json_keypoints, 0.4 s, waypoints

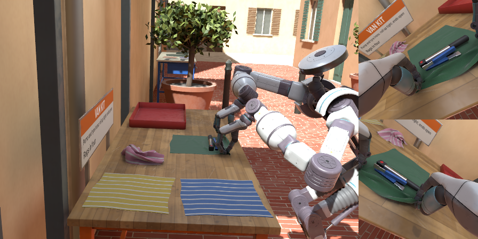R 646 -15 886, 4 0 -100, 100 1 4, 0, tips 22 53 151, 31 69 154, 6 66 152. L 653 224 869, 4 1 -100, -100 -1 -4, 0, tips 21 -53 151, 29 -68 154, 6 -66 152. Base. Camera 881 1900 1459, 0 -97 -26, -100 -2 4
{"right": {"points": [641.5, -14.3, 1006.0, 635.8, -15.0, 885.8, 655.8, -14.8, 886.5], "thumb": [21.8, 52.6, 150.6], "index": [30.6, 69.0, 153.6], "middle": [6.2, 65.9, 152.0]}, "left": {"points": [648.3, 222.5, 989.3, 642.9, 223.7, 869.0, 662.9, 224.0, 869.8], "thumb": [21.1, -52.6, 150.7], "index": [29.5, -68.3, 153.8], "middle": [5.8, -66.4, 152.0]}, "base": [0.0, 0.0, 0.000]}

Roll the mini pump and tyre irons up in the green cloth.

{"right": {"points": [641.7, -14.2, 1005.7, 635.9, -14.9, 885.4, 655.9, -14.6, 886.1], "thumb": [24.4, 69.5, 143.3], "index": [29.4, 54.6, 147.7], "middle": [6.6, 62.5, 150.6]}, "left": {"points": [648.9, 221.4, 997.8, 643.2, 222.8, 877.5, 663.2, 223.1, 878.2], "thumb": [24.1, -72.7, 142.7], "index": [29.0, -53.1, 147.5], "middle": [5.9, -63.0, 150.5]}, "base": [0.1, 0.0, 0.000]}
